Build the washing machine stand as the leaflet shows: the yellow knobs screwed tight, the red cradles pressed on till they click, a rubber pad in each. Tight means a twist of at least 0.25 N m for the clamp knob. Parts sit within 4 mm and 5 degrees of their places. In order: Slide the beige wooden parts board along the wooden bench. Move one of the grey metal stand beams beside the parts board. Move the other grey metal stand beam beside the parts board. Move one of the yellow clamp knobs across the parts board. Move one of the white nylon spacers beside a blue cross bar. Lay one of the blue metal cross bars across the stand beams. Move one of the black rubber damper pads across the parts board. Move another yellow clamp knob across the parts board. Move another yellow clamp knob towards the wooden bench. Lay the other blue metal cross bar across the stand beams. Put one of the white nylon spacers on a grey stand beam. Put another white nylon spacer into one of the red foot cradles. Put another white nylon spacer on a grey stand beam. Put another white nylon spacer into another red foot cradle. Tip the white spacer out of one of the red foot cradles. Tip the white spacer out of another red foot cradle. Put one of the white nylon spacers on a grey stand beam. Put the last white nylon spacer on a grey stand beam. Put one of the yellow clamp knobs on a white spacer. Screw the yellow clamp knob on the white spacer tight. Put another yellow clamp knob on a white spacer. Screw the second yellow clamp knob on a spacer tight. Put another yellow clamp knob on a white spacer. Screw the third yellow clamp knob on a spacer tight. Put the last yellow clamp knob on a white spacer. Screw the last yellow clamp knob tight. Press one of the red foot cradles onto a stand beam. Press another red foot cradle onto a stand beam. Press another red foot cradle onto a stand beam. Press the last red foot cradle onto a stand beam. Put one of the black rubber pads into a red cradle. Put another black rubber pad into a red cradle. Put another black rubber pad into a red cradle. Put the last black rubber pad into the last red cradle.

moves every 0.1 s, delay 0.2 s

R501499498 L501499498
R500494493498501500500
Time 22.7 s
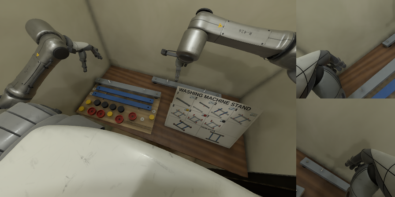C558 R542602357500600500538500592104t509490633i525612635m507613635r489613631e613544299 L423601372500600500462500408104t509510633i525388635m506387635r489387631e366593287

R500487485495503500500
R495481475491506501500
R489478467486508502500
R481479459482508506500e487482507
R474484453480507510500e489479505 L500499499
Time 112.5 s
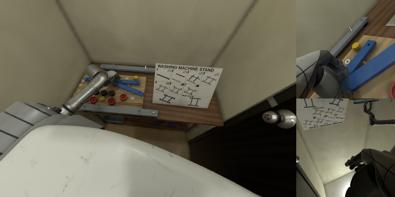C558 R571632213549418528441491580104t509490633i525612635m507613635r489613631e533604137 L441661386499600500452500413030t515472634i525426635m507426635r488426632e387619286

L547486495499531499500t504459482
L547486496500531499500t504459482e508486536
L547486496500531499500t504459482
L547486495499531499500t504459482
L547486495499531499500t504459482
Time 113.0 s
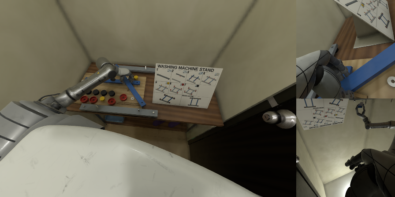C558 R571632212550418528441491580104t509490633i525612635m507613635r489613631e533604137 L464655383499600501413499451030t515472634i525426635m507426635r488426632e387610303

L547487496500530499500t504459482
L541491496500528499500t504459482r501508498
L533496496500524500500t504459482
L522505497500515500500t504459482
L512510498500506499500t504459482
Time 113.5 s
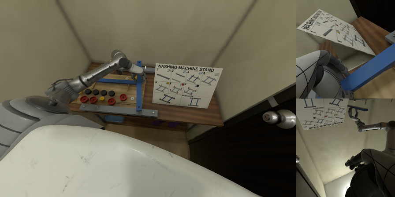C558 R571632212550418528441491580104t509490633i525612635m507613635r489613631e533604137 L486651381499600500400499501030t515472634i525426635m507426635r489426632e398605322

L504508498t504459482
L501501499500500500500t504459482
Lt504459482
Lt504459482
Lt504459482
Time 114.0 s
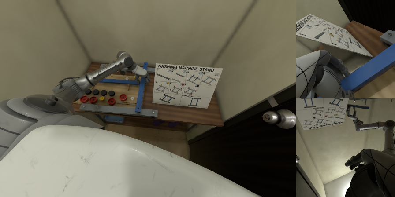C558 R571632212550418528441491580104t509490633i525612635m507613635r489613631e533604137 L491655381499600500401500511030t515472634i525426635m507426635r489426632e404606326

Lt504459482
L500497498t504459482
Lt504459482
L500497498t504459482
Lt504459482
Lt504459482
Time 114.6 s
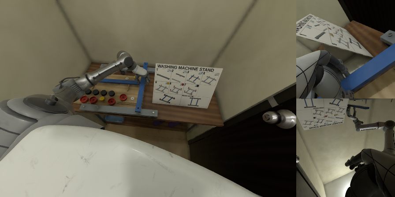C558 R571632212550418528441491580104t509490633i525612635m507613635r489613631e533604137 L491655381499600500401499511030t515472634i525426635m507426635r489426632e404606326

Lt504459482
L500500499501500499500t504459482
L499505501502500498500t504459482
L499506502502500498500t504459482
Lt504459482
Lt504459482
Lt504459482r500508497
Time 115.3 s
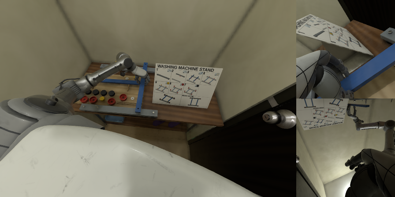C558 R571632212550418528441491580104t509490633i525612635m507613635r489613631e533604137 L490657382502600502401502511030t515472634i525426635m507426635r489426632e404607325

Lt504459482
Lt504459482
Lt504459482r500507498
L501498498499500500500t504459482
Lt504459482
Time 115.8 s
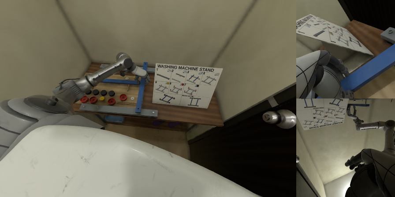C558 R571632212550418528441491580104t509490633i525612635m507613635r489613631e533604137 L490657382502600502401502511030t515472634i525426635m507426635r489426631e404607325

Lt505459482
Lt505459482
Lt505459482
L500499499t505459482
L500501499t505459482
L501503498t505459482
